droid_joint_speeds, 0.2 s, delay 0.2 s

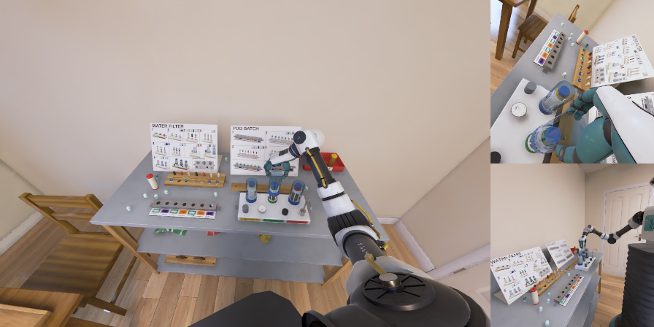R joints 31 38 91 67 -96 -44, 507 -365 209, 0 0 -100, 59 81 0, 49, tips 16 15 124, 24 78 125, 5 78 125, -10 43 56, -22 41 51. Torso joints 461. Base. Head -22 40. Camera 70 -38 723, 71 -29 -64, -38 -93 0

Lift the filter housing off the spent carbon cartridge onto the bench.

[0.07, 0.09, 0.39, -0.28, -0.04, 0.93, 0.65, -0.005, 0.003, 0.001, 0.000, 0.000, 0.000, 0.000, 0.000, 0.000, 0.000, 0.000, 0.000, 0.000, 0.000, 0.000, 0.000, 0.000, 0.000, 0.00, 0.00, 0.00]
